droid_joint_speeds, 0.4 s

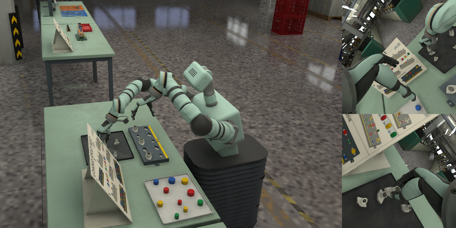R joints 119 44 -91 76 100 -63 63, 692 -37 93, 2 0 -100, 94 33 2, 12, tips 13 27 105, 17 51 106, 3 51 106. L joints 131 66 -64 104 131 -122 109, 522 122 302, 0 0 -100, -100 0 0, 81, tips 13 10 103, 18 -89 104, 3 -90 105. Torso joints 116. Base. Camera 910 1563 1056, -31 -84 -44, -95 32 4

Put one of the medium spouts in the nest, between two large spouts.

[0.48, 0.26, -0.39, 1.21, -0.20, -0.48, 1.83, 1.00, 0.000, 0.000, 0.000, 0.000, 0.000, 0.000, 0.000, 0.000, 0.000, 0.00, 0.00, 0.00, -0.01, 0.00, 0.00, 0.00, 0.00, 0.000, 0.000, 0.000, 0.000, 0.000, 0.000, 0.000, 0.000, 0.000, -0.001, 0.000, 0.000, 0.000]
